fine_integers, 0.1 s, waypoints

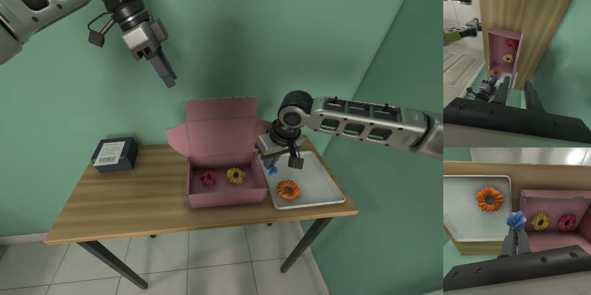R 470 -206 123, 19 3 -98, -20 98 -1, 6. L 581 49 348, -1 -38 -93, 100 -4 0, 30. Base. Camera 122 -12 527, 73 -11 -68, -14 -99 0
46951,-20608,12315,-3023,29358,119,559,58122,4873,34844,20544,19679,-3980,3049,0,0,0

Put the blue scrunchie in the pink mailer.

46408,-10874,10514,-76,29369,-15,677,58129,4872,34844,20541,19675,-3979,3049,-1,-1,-2
